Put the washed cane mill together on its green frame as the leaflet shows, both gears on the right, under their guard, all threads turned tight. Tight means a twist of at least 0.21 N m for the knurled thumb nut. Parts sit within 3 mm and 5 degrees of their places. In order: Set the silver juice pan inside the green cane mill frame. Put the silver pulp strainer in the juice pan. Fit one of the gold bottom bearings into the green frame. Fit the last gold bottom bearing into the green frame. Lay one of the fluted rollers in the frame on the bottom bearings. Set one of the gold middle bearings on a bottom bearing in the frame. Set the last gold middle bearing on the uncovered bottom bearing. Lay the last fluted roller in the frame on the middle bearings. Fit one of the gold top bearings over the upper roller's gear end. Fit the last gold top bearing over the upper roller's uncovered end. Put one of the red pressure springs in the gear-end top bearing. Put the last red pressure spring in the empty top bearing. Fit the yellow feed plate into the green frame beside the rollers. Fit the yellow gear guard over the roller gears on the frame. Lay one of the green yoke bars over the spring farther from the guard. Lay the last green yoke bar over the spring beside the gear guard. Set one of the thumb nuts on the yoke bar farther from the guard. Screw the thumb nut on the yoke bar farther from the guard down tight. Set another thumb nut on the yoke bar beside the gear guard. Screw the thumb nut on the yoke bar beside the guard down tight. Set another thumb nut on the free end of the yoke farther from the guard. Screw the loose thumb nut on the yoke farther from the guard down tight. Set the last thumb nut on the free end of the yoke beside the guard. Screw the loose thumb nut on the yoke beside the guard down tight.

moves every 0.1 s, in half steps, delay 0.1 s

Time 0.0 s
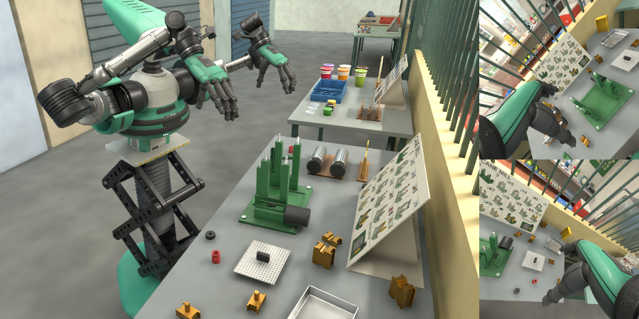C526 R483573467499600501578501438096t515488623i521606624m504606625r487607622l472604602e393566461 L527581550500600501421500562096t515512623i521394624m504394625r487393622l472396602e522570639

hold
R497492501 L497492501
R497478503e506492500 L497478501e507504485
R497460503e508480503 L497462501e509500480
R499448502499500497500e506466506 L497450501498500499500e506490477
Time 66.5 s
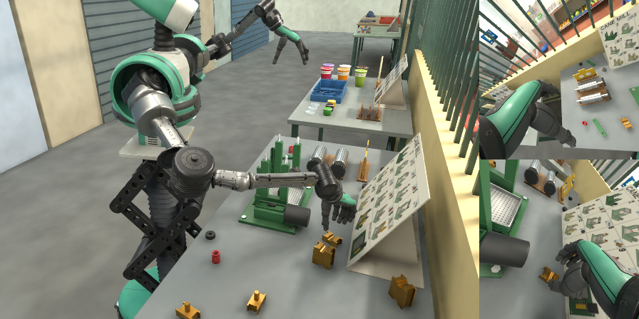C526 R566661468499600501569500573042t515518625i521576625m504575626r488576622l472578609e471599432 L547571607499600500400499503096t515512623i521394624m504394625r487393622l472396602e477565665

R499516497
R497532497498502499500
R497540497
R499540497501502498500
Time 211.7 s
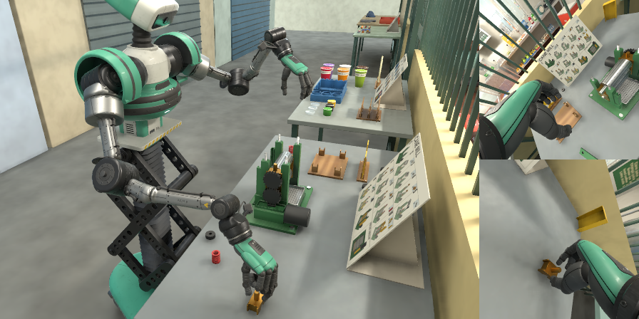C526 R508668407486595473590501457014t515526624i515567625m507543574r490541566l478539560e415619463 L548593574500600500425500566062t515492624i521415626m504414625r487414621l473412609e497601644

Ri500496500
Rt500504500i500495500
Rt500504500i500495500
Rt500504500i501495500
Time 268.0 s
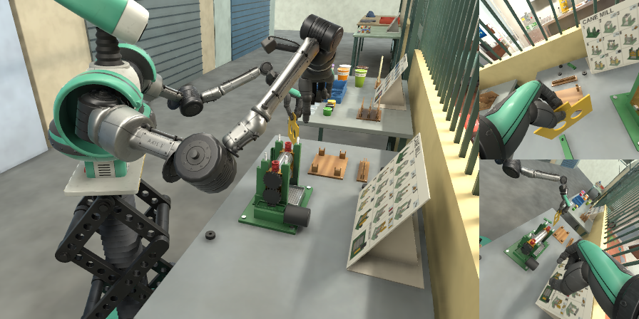C526 R539572455499600499519501598021t515522625i515571625m507544574r490540566l479539560e483577398 L553621591506597475401508508000t514462624i519447626m504448624r487452622l473450609e449606593

hold
hold
hold
L488488492500502500500
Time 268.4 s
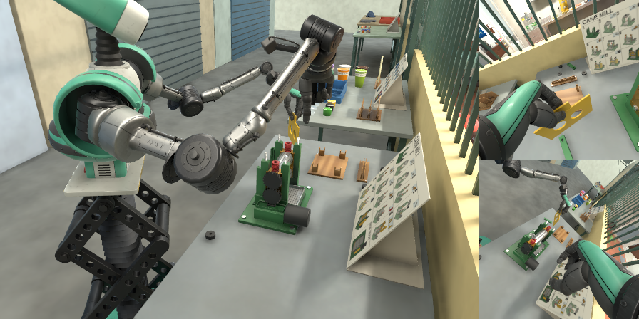C526 R539572455499600500519500598021t515522625i515571625m507544574r490540566l479539560e483577398 L553621590506597475401508508000t514462624i519447626m504448624r487452622l473450609e449606593

L474472483500504500500
L461456472500506500500
L451446465502510501500
L444444458502512501500
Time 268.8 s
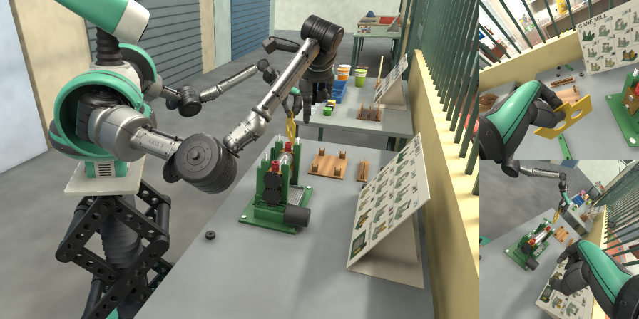C526 R539572455499600500519501598021t515522625i515571625m507544574r490540566l479539560e483577398 L547614586505597475401508512000t514462624i519447626m504448624r487452622l473450609e445607595

L443442456502514501500
L443444449502516501500
L445448444502518501500
L450458435502522501500
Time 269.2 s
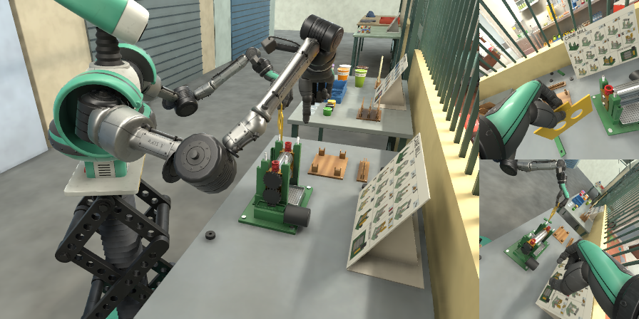C526 R539572455499600500519501598021t515522625i515571625m507544574r490540566l479539560e483577398 L535603576503597477403508522000t514462624i519447626m504448624r487452622l473450609e442608597

L455470426502524501500
L462482418502522501500
L468490411502520501500
L473494411502518501500
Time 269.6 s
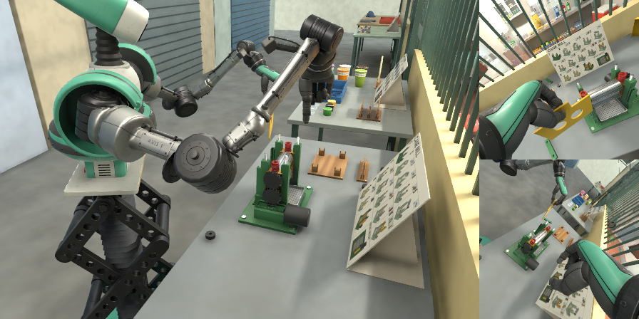C526 R539572455499600500519501598021t515522625i515571625m507544574r490540566l479539560e483577398 L526598562500598479407507536000t514462624i519447626m504448624r487452622l473450609e443608596

L475498410500516500500
L475500410500514500500
L477500410503512499500t501484494m500502499r501503498
L479498413503510499500
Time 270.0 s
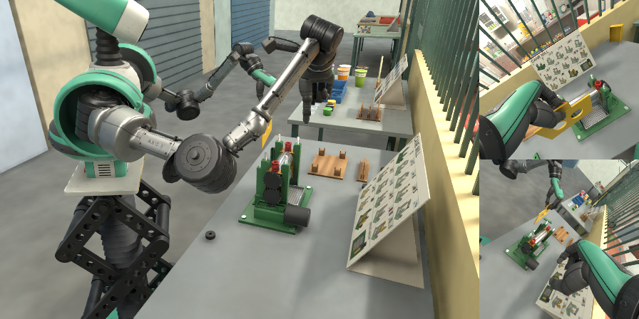C526 R539572455499600500519501598021t515522625i515571625m507544574r490540566l479539560e483577398 L521598543497598481412507546000t514462624i519447626m504448624r487452622l473450609e447610591

L482500420500508500500
L496504442500506500500
L509510467
L511508487
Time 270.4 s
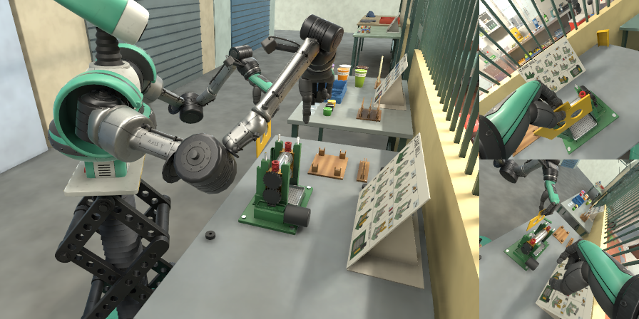C526 R539572455499600500519501598021t515522625i515571625m507544574r490540566l479539560e483577398 L519599526497598483415506552000t514462624i519447626m504448624r488452621l473450609e452611585

L506502496
L501498498498500499500
hold
L500500500
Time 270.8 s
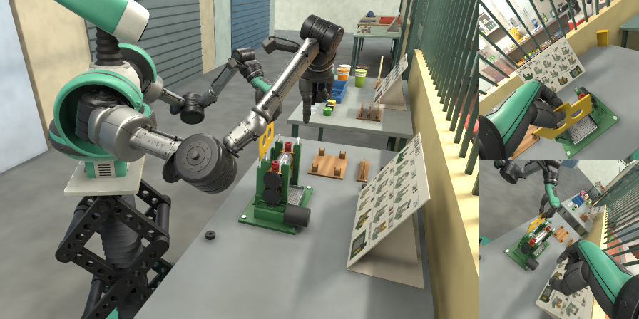C526 R539572455499600500519501598021t515522625i515571625m507544574r490540566l479539560e483577398 L520600524497598482415507552000t514462624i519447626m504448624r488452621l473450609e452611584

hold
hold
hold
L498500499
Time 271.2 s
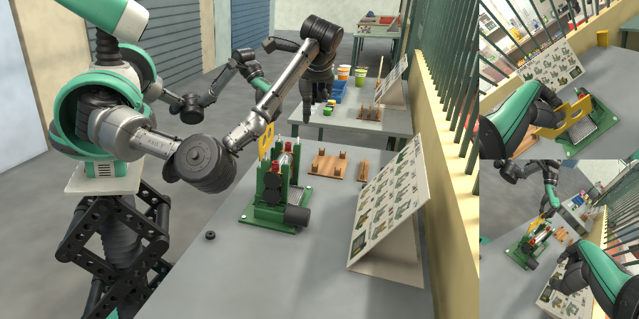C526 R539572455499600500519501598021t515522625i515571625m507544574r490540566l479539560e483577398 L520600524497598482415507552000t514462624i519447626m504448624r488452621l473450609e452612584

L498504499
L500508500502502501500
L500510500
L500510500
